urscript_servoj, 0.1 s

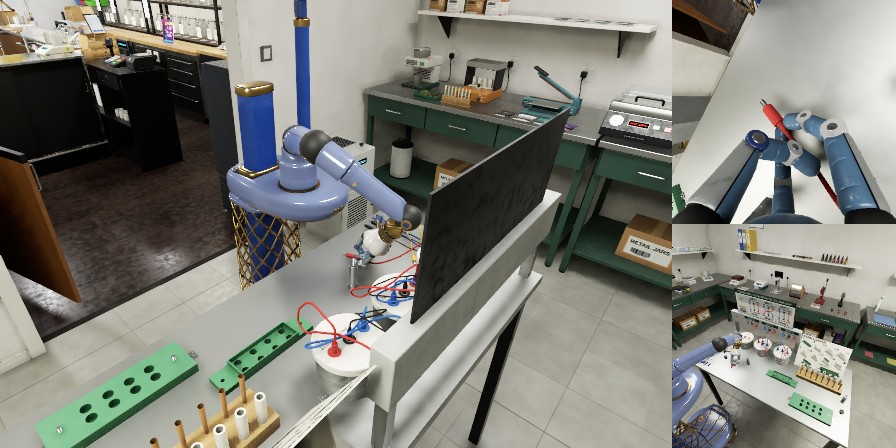R joints -141 -70 -130 84 -51 94 12, 437 -117 12, -61 -14 -78, 76 18 -63, 14, tips 0 28 102, 9 3 143, -8 2 143. Torso joints 579. Base. Camera 1104 -984 794, -56 65 -51, 75 66 2
servoj([-2.4594, -1.2139, -2.2728, 1.4586, -0.8843, 1.6328, 0.2063])
rq_move(230)
set_thumb([0.000, 0.028, 0.102])
set_index([0.009, 0.003, 0.143])
set_middle([-0.008, 0.002, 0.143])
set_torso([0.579])
set_base([0.000, 0.000, 0.0000])

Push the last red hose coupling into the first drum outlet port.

servoj([-2.4583, -1.2156, -2.2741, 1.4589, -0.8845, 1.6304, 0.2076])
rq_move(247)
set_thumb([0.000, 0.028, 0.103])
set_index([-0.001, -0.001, 0.137])
set_middle([0.002, -0.001, 0.137])
